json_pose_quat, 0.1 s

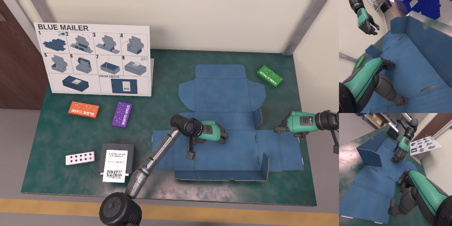R 569 -214 852, 4 8 -100, 14 99 8, 30, tips 16 16 107, 16 79 107, 6 44 74, -10 40 66, -22 39 60. L 553 67 795, 3 -2 -100, -9 100 -3, 96, tips 15 11 122, 21 -106 124, 4 -106 125, -13 -107 122, -28 -104 102. Base. Camera 210 210 1848, 40 1 -91, 2 -100 0
{"right": {"position": [0.569, -0.214, 0.852], "rotation": [0.016, 0.073, 0.996, 0.040], "gripper": 0.030, "thumb": [0.016, 0.016, 0.107], "index": [0.016, 0.079, 0.107], "middle": [0.006, 0.044, 0.074], "ring": [-0.010, 0.040, 0.066], "little": [-0.022, 0.039, 0.060]}, "left": {"position": [0.553, 0.067, 0.795], "rotation": [0.016, -0.048, 0.999, -0.013], "gripper": 0.096, "thumb": [0.015, 0.011, 0.122], "index": [0.021, -0.106, 0.124], "middle": [0.004, -0.106, 0.125], "ring": [-0.013, -0.107, 0.122], "little": [-0.028, -0.104, 0.102]}, "base": [0.000, 0.000, 0.000]}

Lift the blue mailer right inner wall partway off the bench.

{"right": {"position": [0.549, -0.254, 0.819], "rotation": [0.002, 0.047, 0.998, 0.039], "thumb": [0.016, 0.015, 0.107], "index": [0.016, 0.078, 0.107], "ring": [-0.010, 0.041, 0.066], "little": [-0.021, 0.040, 0.060]}, "left": {"position": [0.553, 0.068, 0.778], "rotation": [0.008, -0.050, 0.999, -0.001], "thumb": [0.015, 0.008, 0.123], "middle": [0.002, -0.109, 0.126]}}
